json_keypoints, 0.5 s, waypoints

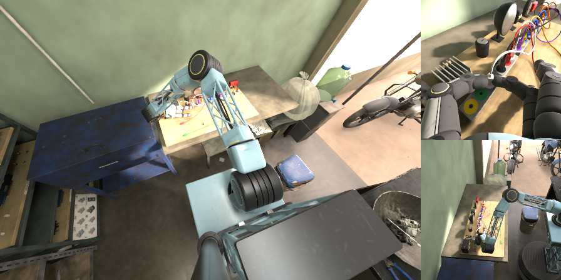R 815 141 58, 51 -70 -49, -79 -61 4, 6, tips 0 -17 157, 30 93 177, 0 12 160, -30 93 177. Camera 3 181 853, 49 -17 -86, -33 -94 0
{"arm": {"points": [753.2, 225.7, 116.2, 825.1, 148.9, 57.0, 804.8, 133.4, 58.1], "thumb": [0.0, -17.2, 157.0], "index": [30.3, 93.4, 177.2], "middle": [0.0, 11.7, 160.0], "ring": [-30.3, 92.9, 176.6]}}

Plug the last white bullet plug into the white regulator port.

{"arm": {"points": [753.0, 224.9, 100.7, 822.7, 146.6, 41.5, 806.5, 134.1, 42.4], "thumb": [0.0, -0.1, 147.7], "index": [30.3, 93.8, 176.5], "middle": [0.0, -17.3, 138.8], "ring": [-30.3, 93.7, 176.1]}}
